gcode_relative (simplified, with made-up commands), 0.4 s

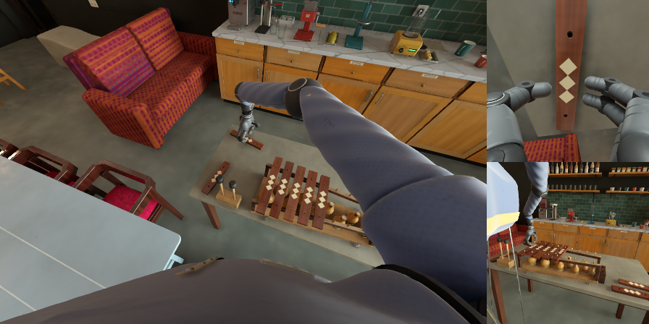R 961 28 35, 0 1 -100, -85 52 0, 49, tips 0 -36 160, 15 35 161, -15 36 162. Base. Camera 132 2 930, 57 3 -82, 5 -100 0

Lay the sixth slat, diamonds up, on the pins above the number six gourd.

G91 G1 X-0.1 Y-1.3 Z-15.0 A0.0 B0.0 C0.0 S48.9
